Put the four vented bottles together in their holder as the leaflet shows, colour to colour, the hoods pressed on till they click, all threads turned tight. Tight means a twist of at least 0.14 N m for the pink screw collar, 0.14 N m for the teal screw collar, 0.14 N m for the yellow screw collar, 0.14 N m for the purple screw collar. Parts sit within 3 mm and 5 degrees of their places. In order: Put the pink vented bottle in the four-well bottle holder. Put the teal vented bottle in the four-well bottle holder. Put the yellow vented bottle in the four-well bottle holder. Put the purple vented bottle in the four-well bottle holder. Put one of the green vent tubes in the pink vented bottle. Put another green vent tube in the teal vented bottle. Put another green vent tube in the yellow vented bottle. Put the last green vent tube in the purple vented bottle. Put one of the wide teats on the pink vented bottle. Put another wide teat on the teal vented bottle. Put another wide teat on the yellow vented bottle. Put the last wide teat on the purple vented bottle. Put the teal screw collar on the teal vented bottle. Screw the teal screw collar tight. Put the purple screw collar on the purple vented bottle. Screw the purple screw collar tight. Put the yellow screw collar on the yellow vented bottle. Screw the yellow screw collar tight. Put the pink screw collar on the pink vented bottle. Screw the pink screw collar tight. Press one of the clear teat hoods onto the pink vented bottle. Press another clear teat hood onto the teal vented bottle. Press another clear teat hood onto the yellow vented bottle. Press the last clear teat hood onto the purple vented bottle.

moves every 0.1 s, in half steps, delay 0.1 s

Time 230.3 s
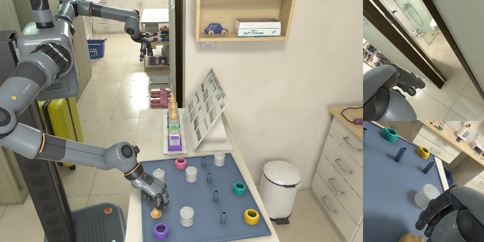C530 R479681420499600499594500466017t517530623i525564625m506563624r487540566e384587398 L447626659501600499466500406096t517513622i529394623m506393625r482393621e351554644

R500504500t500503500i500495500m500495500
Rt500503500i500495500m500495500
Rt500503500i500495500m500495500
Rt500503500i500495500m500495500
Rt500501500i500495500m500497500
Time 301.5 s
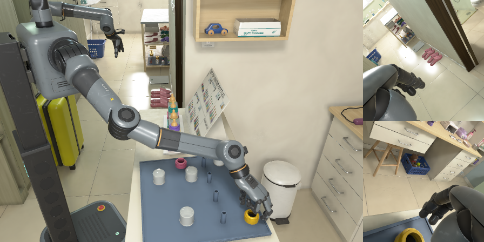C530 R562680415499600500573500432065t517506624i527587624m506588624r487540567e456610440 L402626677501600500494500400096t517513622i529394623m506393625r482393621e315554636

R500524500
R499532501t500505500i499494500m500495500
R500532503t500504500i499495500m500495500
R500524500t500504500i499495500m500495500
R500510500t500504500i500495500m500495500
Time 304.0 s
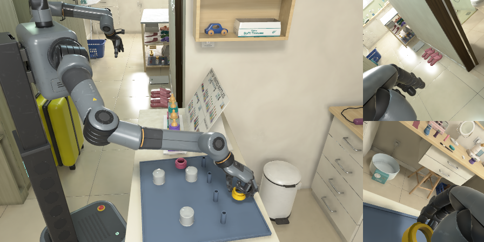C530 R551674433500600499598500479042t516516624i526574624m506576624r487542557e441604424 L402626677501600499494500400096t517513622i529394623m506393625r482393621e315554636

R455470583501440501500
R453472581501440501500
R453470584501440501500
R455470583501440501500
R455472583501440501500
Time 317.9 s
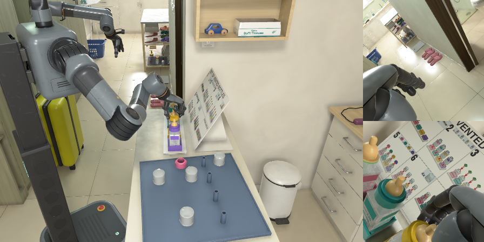C530 R492662542499600499591501541042t516517623i526576625m506575624r486543557e456611441 L402626677501600500494500400096t517513622i529394623m506393625r482393621e315554636

R500504503499592499500
R500504503497570500500e493546573
R500504500497546500500 L500500500
hold
R500502500499504501500
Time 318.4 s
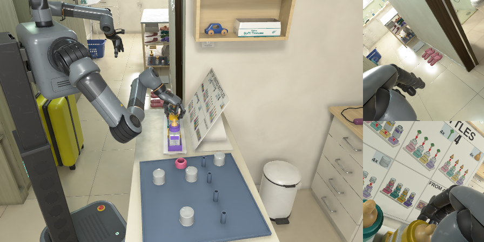C530 R492662542500600499597500477042t517517623i526576625m506575624r486543557e452627460 L402626677501600500494500400096t517513622i529394623m506393625r482393621e315554636

R499502501
hold
Rt501512499i500494500m500494499
R500500503500500500500t499500500i500499500m500499500
R500500500t500499500i500501500m500501500
R500500500t501499500i500502500m500502500
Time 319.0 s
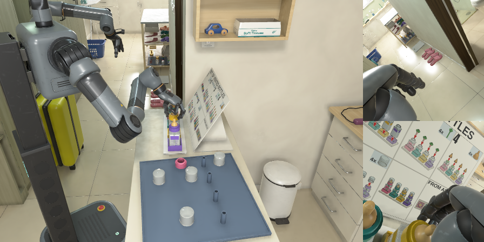C530 R492662543500600499597500476043t517515624i526576625m506575624r486543557e452628461 L402626677501600500494500400096t517513622i529394623m506393625r482393621e315554636

Rt501499500i500502500m500502500
Rt500498500i500503500m500503500
Rt500495500i501505500m500506500r500499504
Rt500496500r500499505
R499498499500488500500t500498500r500499505
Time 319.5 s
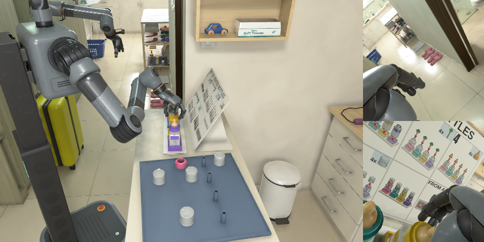C530 R492662543500600499597500476053t517511624i527581625m506581624r487542559e452628461 L402626677501600500494500400096t517513622i529394623m506393625r482393621e315554636

R496496499500466500500r500499505
R496496499500440500500r500499504 L501500499
R499498496500420500500r500499503e513440418
R499500496500408500500r500499502
R499500496501404501500
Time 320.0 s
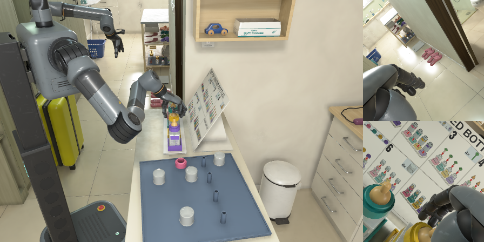C530 R491661542500600498596501527056t517510624i527583625m506583624r487540566e454620449 L402626677501600499494499400096t517513622i529394623m506393625r482393621e315554636

R499500499501404501500e518404435
R500498500501404501500 L499500501
R500498500501408501500
R501498499501416501500
R503498497503424500500
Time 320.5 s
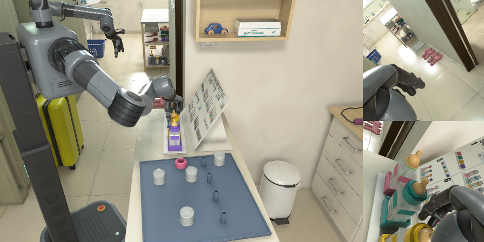C530 R491662542500600497539502592056t517510624i527583625m506583624r487540566e460595435 L402626677501600500494500400096t517513622i529394623m506393625r482393621e315554636

R503498497501434501500
R504500499500438503500
R503498500501436501500
R503498500501430501500
R503498500499420501500
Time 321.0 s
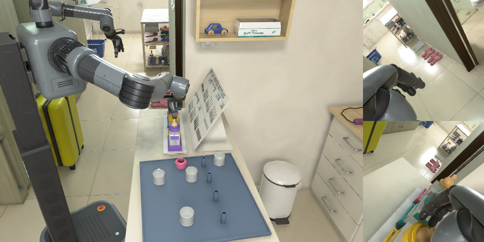C530 R492661541501600499476501597056t517510624i527583625m506583624r487540566e468584440 L402626677501600500494500400096t517513622i529394623m506393625r482393621e315554636

R501498501499410501500
R500498503500404503500
R500498503500402503500
R501500501499402501500
R501500501497404500500
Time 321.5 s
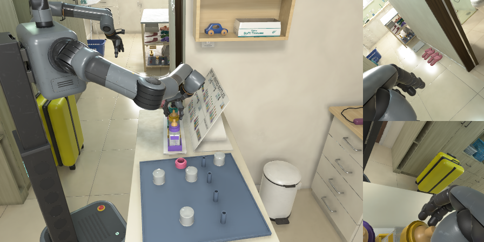C530 R492661541500600500411500545056t517510624i527583625m506583624r487540566e475592456 L402626677501600500494500400096t517513622i529394623m506393625r482393621e315554636

R500498503497404500500
R500498503497416500500
R500498503499432501500
R500500500499458501500
R501500499499482499500
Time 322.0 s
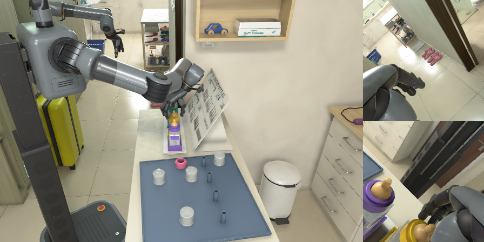C530 R493661542499600500404499471056t517510624i527583625m506583624r487540566e479596475 L402626677501600500495500400096t517513622i529394623m506393625r482393621e315554636

hold
hold
hold
R497502500t500505500i500496500m500495500 L500500500
R497504500
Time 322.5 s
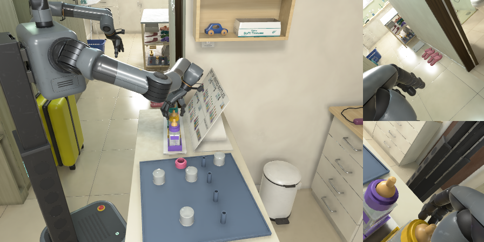C530 R493661542500600499405499468056t517510624i527583625m506582624r487540566e479596477 L402626677501600500494500400096t517513622i529394623m506393625r482393621e315554636

R497504500t500505500i500495500m500495500
R497502500t500504500i500495500m500495500
Rt500504500i499495500m500495500
R499500499t500499500i500500499m500499500
Rt500508499i500496499m500498499r500500499
R500500500500502500500t501517497i499492499m500494498r500500497
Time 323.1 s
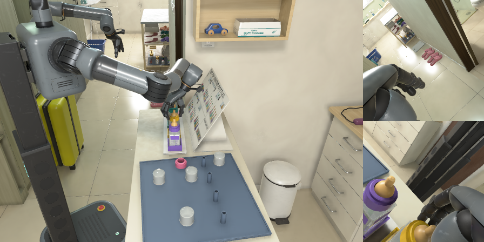C530 R492661542500600499405500468045t517514624i526577625m506575624r487540566e479596476 L402626677501600500494500400096t517513622i529394623m506393625r482393621e315554636

R500500500500522500500t502523495i499489498m500491497e500494489
R499500499500548500500r500500497
R499500499500574500500t502522496i499487498m500489498r500500497
R499500499500594500500r500500497
R499500499501600501500r500500497e480488419 L499498499
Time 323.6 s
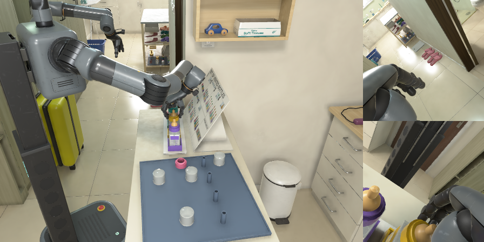C530 R492662542500600498401500511042t516517623i526576624m506575624r487540562e478595470 L402626677501600499494499400096t517513622i529394623m506393625r482393621e315554636

R499502499503600500500
R497502500501602499500t503523495m500490497r500501497
R496502501500602500500
R497502500500596500500e473462437
R499504501501588499500t504523495i499489498r500501499
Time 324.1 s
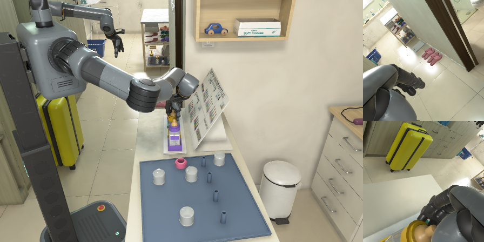C530 R492662542500600498452502588042t516517623i526576625m506574624r487541558e471590448 L402626677501600499494500400096t517513622i529394623m506393625r482393621e315554636

R499504501503578500500
R496502501503572500500
R496504501501568499500
R494504503500570500500
R496504504500582500500
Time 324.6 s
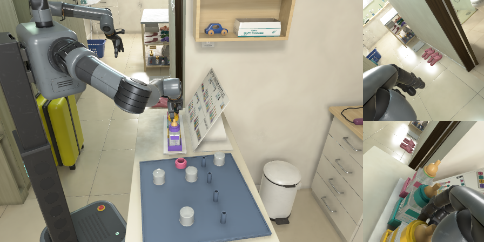C530 R492662542500600498522502598042t516517623i526576624m506574624r487542557e465586437 L402626677501600499494500400096t517513622i529394623m506393625r482393621e315554636

R499504504501590499500
R500504503501576499500
R500504503500560497500
R500504503499546499500
R500504503500536500500
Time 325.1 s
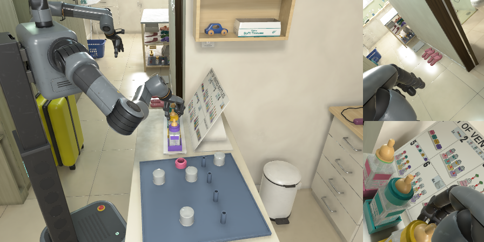C530 R492662542500600499578501562042t516517623i526576624m506574624r487542557e458604438 L402626677501600500494500400096t517513622i529394623m506393625r482393621e315554636

R499504501500532500500
R499504501499532499500
R499504501499534499500
R499504501500534500500
R501504501500532500500
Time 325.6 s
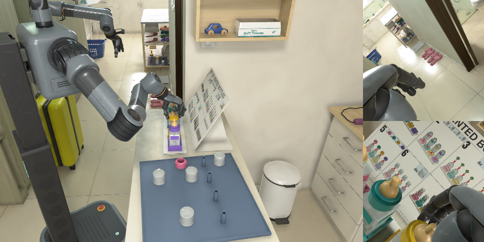C530 R492662542500600499594500534041t516517623i526576625m506574624r487542557e456614443 L402625677501600500494500400096t517513622i529394623m506393625r482393621e315554636

R501504501500532500500
R499504501499532501500
R499504501497532500500
R499504501499532499500
R499504501500534500500e499522534
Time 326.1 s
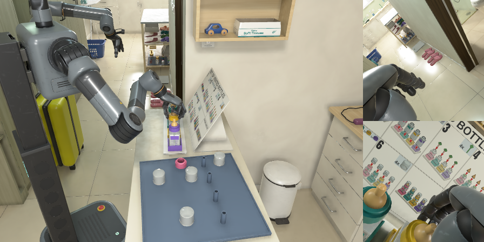C530 R492662542500600499600500504042t516517623i526576625m506574624r487542557e454621451 L402626677501600500494500400096t517513622i529394623m506393625r482393621e315554636

R499504501499534501500
R501504501497530500500
R501504501500518500500t505523495r500501499
R499504501500506500500
hold
